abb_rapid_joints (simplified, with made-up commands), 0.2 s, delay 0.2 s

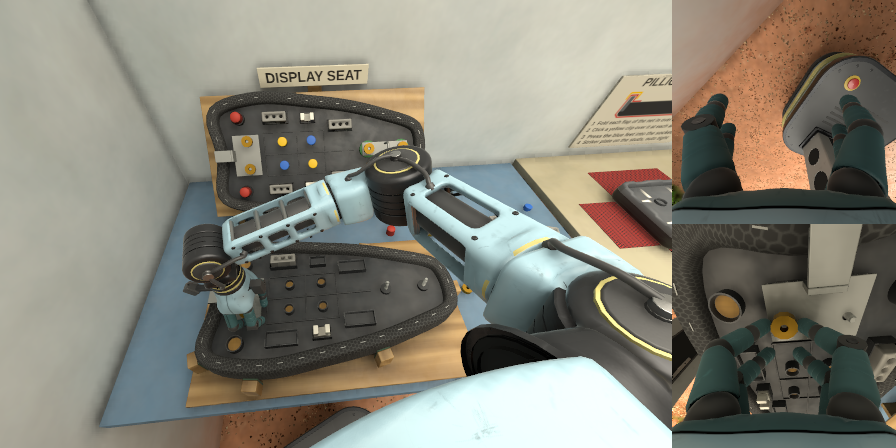R joints 78 12 -100 90 -101 82 -72, 405 7 889, -4 -7 -100, 88 -47 0, 25, tips 18 -20 131, 19 21 131, -19 18 131, -19 -18 131. L joints -21 28 -41 51 -163 18 -30, 64 319 485, 0 0 -100, 48 -88 0, 112, tips 19 66 131, 19 -66 131, -19 -66 131, -19 66 131. Torso joints 756. Base. Head -29 50. Camera 120 -36 1452, 56 -31 -77, -48 -88 0
T_ROB_R: MoveAbsJ [77.8,11.7,-100.3,89.7,-100.7,82.0,-71.9], v10, fine, tool0;
T_ROB_R: g_MoveTo 25.0;
T_ROB_R: Set_thumb [18.4,-20.2,131.1];
T_ROB_R: Set_index [18.6,21.0,131.1];
T_ROB_R: Set_middle [-18.6,18.1,131.2];
T_ROB_R: Set_ring [-18.6,-18.2,131.1];
T_ROB_L: MoveAbsJ [-21.0,27.8,-41.3,51.4,-162.8,18.1,-29.8], v10, fine, tool0;
T_ROB_L: g_MoveTo 111.7;
T_ROB_L: Set_thumb [18.6,66.1,131.0];
T_ROB_L: Set_index [18.6,-66.1,131.1];
T_ROB_L: Set_middle [-18.6,-66.1,131.1];
T_ROB_L: Set_ring [-18.6,66.1,131.0];
Set_torso [755.9];
Set_base [0.0,0.0,0.0];
Set_head [-28.7,50.0];

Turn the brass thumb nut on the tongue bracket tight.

T_ROB_R: MoveAbsJ [74.3,12.3,-96.4,89.7,-101.0,82.3,-23.1], v80, fine, tool0;
T_ROB_R: g_MoveTo 5.5;
T_ROB_R: Set_thumb [18.3,-1.5,123.6];
T_ROB_R: Set_index [18.6,-6.2,119.0];
T_ROB_R: Set_middle [-18.6,-7.7,119.5];
T_ROB_R: Set_ring [-18.6,7.3,119.3];
T_ROB_L: MoveAbsJ [-21.0,27.8,-41.2,51.4,-162.8,18.1,-29.7], v10, fine, tool0;
Set_base [0.0,-0.1,0.0];
